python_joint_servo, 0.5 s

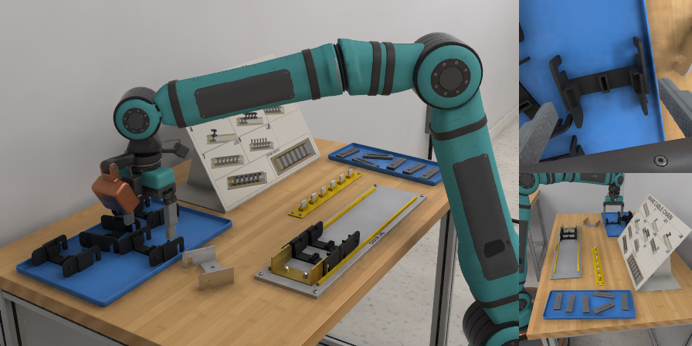R joints -49 12 89 0 78 -53, 529 548 916, -1 0 -100, -98 -21 1, 101. Camera -521 1189 1504, 70 -61 -37, -67 -75 -2
arm.servo_j([-0.863, 0.217, 1.559, 0.004, 1.368, -0.921])
arm.gripper.move(0.101)

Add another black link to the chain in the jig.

arm.servo_j([-0.864, 0.222, 1.574, -0.001, 1.343, -0.919])
